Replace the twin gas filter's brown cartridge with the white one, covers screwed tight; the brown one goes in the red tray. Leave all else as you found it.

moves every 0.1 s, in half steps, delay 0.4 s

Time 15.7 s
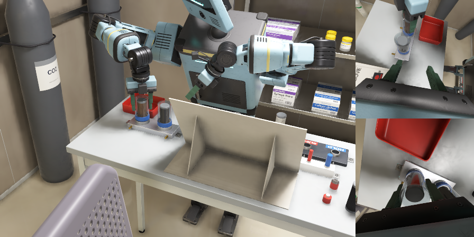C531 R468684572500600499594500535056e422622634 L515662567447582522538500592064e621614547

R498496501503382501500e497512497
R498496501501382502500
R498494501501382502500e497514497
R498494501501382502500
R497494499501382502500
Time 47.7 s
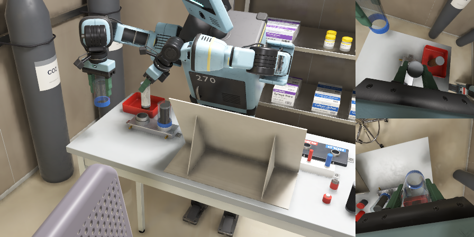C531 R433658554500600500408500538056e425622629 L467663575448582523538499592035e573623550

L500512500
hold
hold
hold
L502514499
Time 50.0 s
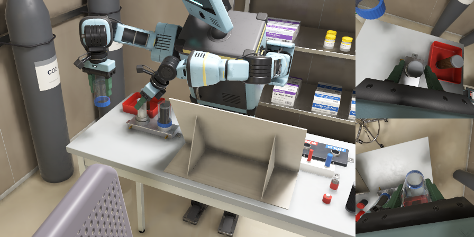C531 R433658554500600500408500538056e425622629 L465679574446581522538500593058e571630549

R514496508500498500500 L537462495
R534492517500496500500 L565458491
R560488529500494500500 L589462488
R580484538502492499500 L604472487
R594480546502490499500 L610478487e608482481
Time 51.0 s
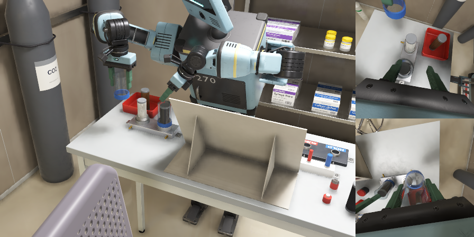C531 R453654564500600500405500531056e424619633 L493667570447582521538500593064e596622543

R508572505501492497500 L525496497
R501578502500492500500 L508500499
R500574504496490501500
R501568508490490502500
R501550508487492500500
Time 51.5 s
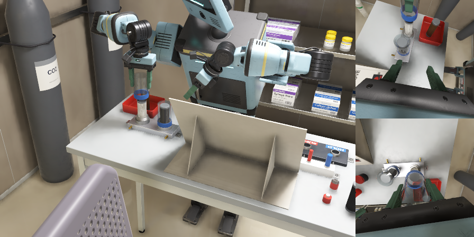C531 R468661572500600500402500522056e424619634 L514663568447582522538500593064e619622543

R502532506492494501500
R501518504496496501500
R501514502e496514500
R498508494
R498502488
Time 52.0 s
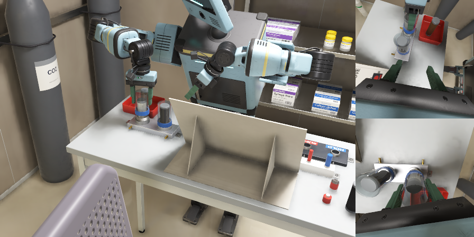C531 R468679573499600493401500514056e419627636 L514663568447582522538500592064e620622543

R498506490
R500508494504500499500
R499508496508500499500
R499508498510500498500
R501506502508500499500
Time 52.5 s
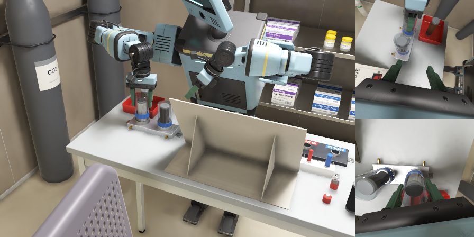C531 R468681572499600493401500513056e419629636 L514663568447582522538500593064e620622543

hold
hold
R499506503506526500500
R499508503504554500500
R499508503504584500500e503494497
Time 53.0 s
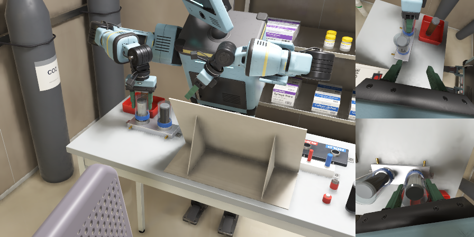C531 R468682572500600498401501513056e420629633 L514663568447582522538500592064e620622543

R499508503504606499500e504492499
R501508502504616499500e506488498
R501508502504618499500e506488498
R501508502501620497500e504488500
R501508502501620497500e506486500
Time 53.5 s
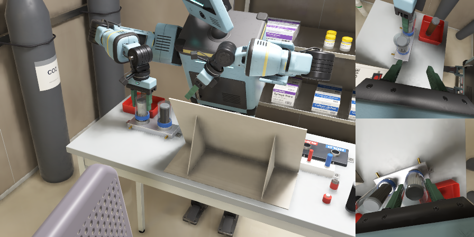C531 R468682572500600498418501557056e420627633 L514663568447582522538500593064e620622543

R501508502501618497500e505484502
R500508500499618498500e505486502
R500508500499620498500e505486502
R500508500499620498500e506484504
R500508500497618499500e507482506
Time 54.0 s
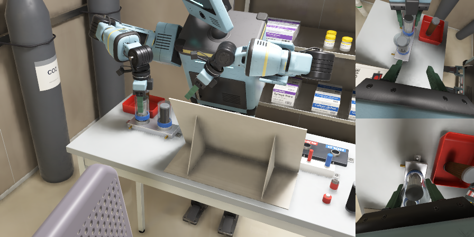C531 R468682572499600500516500599056e422623634 L514663568447582522538500593064e620622543

R500508500498618501500e506484504
R499508498498620501500
R499508498498620501500
R497508499499618503500
R497508499499618503500e512478504
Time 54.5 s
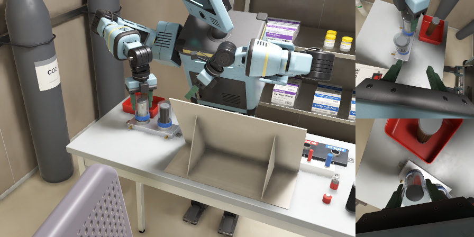C531 R468682572500600501598500518056e424617634 L514663568447582522538500593064e620622543

R497508499499618503500e513478501
R497508499500620504500e517474500
R496508500500620504500e520472501
R496508501501614504500e519474499
R496508501501594504500e503496497
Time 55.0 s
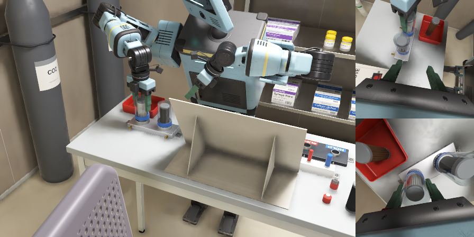C531 R468683572501600501568499427056e427612635 L514663568447582522538500592064e620623543

R496508501501564504510e489520493
R496508501501512504500e480536492
R496506501501462504500e478540493
R500500500501422502500
R500498500500394500500e488526496
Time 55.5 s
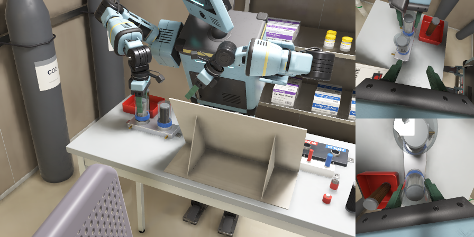C531 R468683572501600499473500404056e429608636 L514663568447582522538500593064e620622543

R500498500500384500500
R500500500500382500500
R500500500502384499500e492522495
R500500500502384499500
R500500500500382500500e492522495
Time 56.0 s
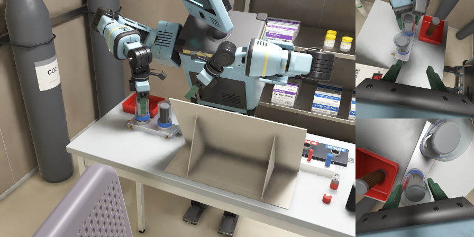C531 R468683572500600500535500406066e425615635 L514663568447582522538500593064e620623543

R500500500500382500500
R500500500500382500500e494520496
R500500500500384500500
R500500500502384499500
R500500500502382499500e495520493
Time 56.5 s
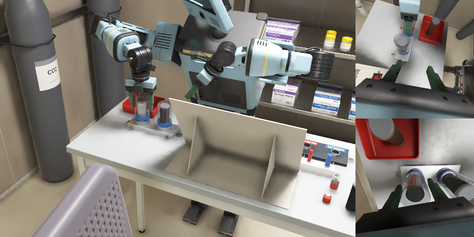C531 R468683572500600500600500502066e422622634 L514663568447582522538500593064e620622543

R500500500500382500500
R500500500500384500500
R502500499500386500500e497514497
R502500499500390500500
R500502500502390499500
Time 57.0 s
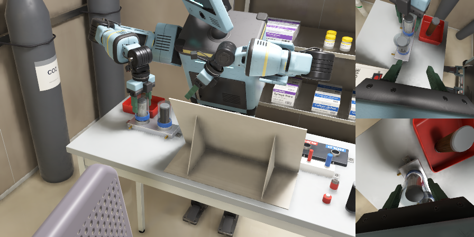C531 R468683572500600500552500585066e421626633 L514663568447582522538500593064e620622543

R500500500502386499500
R500500500500384500500
R500500500500386500500e496514500
R500500500500402500500
R500500500499428498500
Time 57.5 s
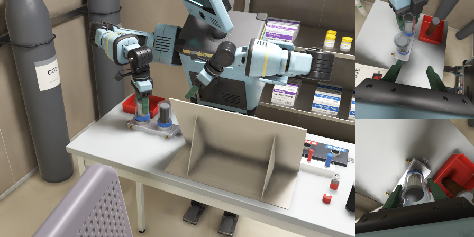C531 R468683572500600501449500586066e420629632 L514663568447582522538500593064e620623543

R500500500500458500500
hold
R500500500500498500500
hold
R500500500500502500460
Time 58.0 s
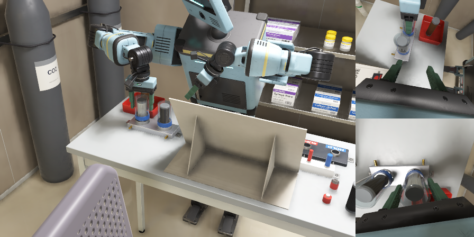C531 R468683572500600500401500516066e419631632 L514663568447582522538500593064e620623543

R500500500500520500460
R500500500500546500460e500500500
R500500500500578500490
R500500500500602500490e503490501
R500500500500614500490
R500500500500616500500e501488504
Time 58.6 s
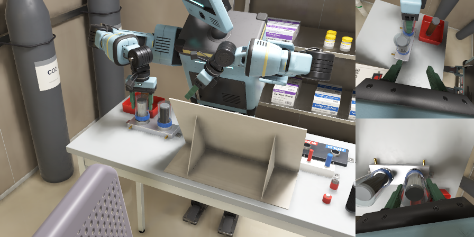C531 R468683572500600500402500519055e420631632 L514663568447582522538500593064e620623543

R500500500500618500500
R500500500500618500500
R498500501501618502500e503486503
R498500501501618502500
R498500501501618502500e505484502
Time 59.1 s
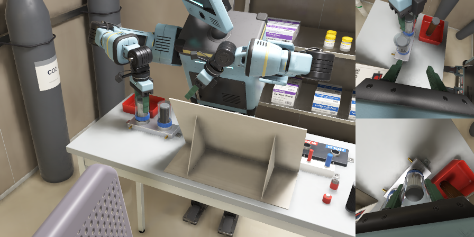C531 R468683572500600500468500595055e420628633 L514663568447582522538500593064e620622543

R498500501501618502500
R498500501501618502500e505484502
R498500501501616502500
R498500501501618502500
R498500501501618502500e509482501
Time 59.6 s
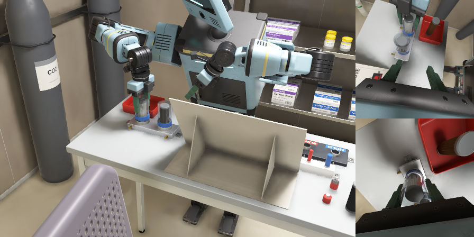C531 R468683572501600500571499570055e422623634 L514663568447582522538500592064e620623543

R498500501501618502500
R498500501503616501500
R498500501503618501500e511478500
R498500501503618501500
R499500503503618501500
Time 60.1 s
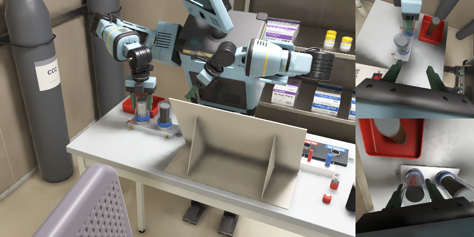C531 R468683572501600499597499477055e423619635 L514663568447582522538500592064e620623543

R499500503503616501500e513478500
R498500501503598501500e501500497
R498500501503570501510e497508497
R498500501503522501500
R498500501503470501500
